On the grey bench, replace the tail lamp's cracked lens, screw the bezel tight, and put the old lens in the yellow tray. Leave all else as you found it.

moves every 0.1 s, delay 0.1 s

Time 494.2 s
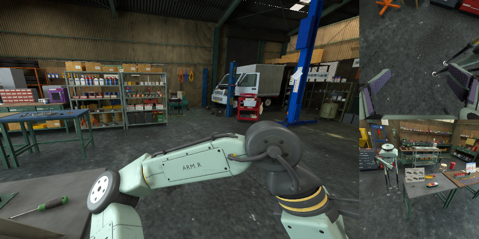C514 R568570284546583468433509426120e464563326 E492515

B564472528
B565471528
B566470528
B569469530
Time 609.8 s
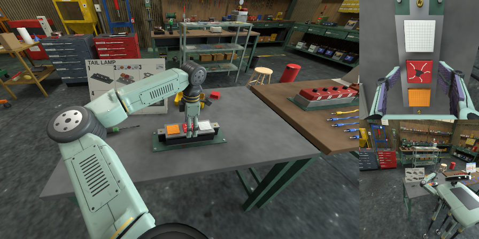C539 R515604367500600500516500401084e442558315 E493540

hold
R499497500
R499494500
R500488500
R501484498
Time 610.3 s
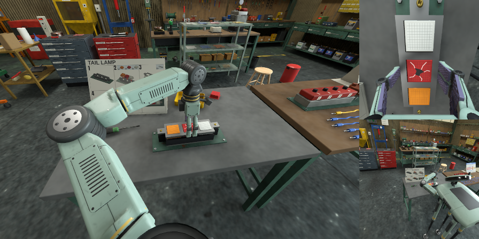C539 R514603367500600500516500401084e442557315 E493540

R502483492
R503485484
R504490473
R505496465
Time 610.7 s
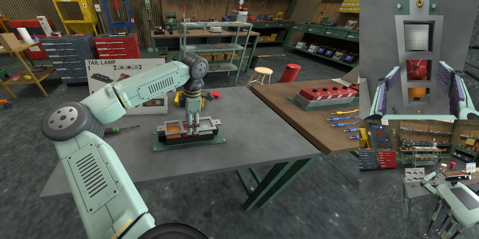C539 R515596364500600500516500401084e442554314 E493540

R506501459
R507505459
R506514464
R506522469
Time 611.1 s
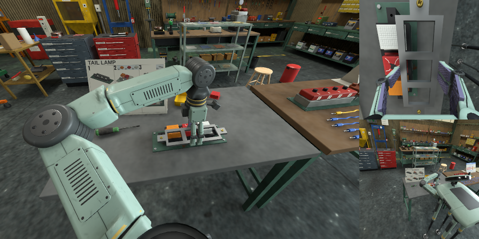C539 R518596348500600501516501401084e438552309 E493540

R504528476
R503530483
R501528490
R501524495
